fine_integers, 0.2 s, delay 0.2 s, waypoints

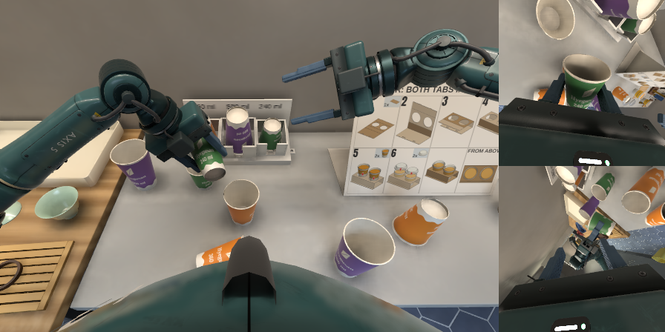R 477 -81 317, 15 90 -41, -63 -23 -74, 66. L 445 85 194, 15 -45 -88, 26 -84 47, 57. Base. Head 0 49. Camera 107 0 553, 66 0 -75, 0 -100 0
47657,-8121,31687,-18486,7742,2996,6594,44544,8525,19429,26255,3987,1133,5662,0,0,0,-7,8487

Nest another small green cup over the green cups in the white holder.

47266,-7737,31845,-18115,7842,3221,6595,45542,6524,22429,24652,7679,1264,5599,1,-17,0,-19,8482
